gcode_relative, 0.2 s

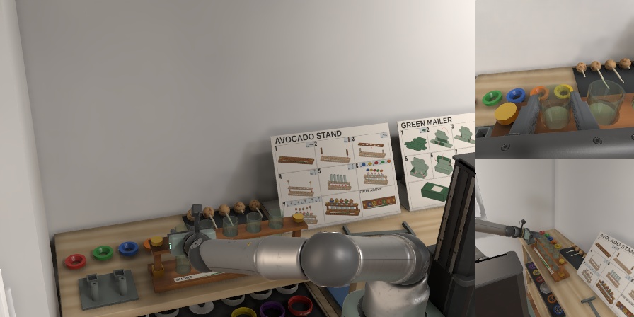R 474 -333 147, 0 -94 -34, -100 0 0, 42. Base. Camera 765 865 985, -30 -84 -45, -95 33 3

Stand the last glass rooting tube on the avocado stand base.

G91 G1 X0.0 Y-0.1 Z-0.5 A0.0 B0.0 C0.0 S56.7
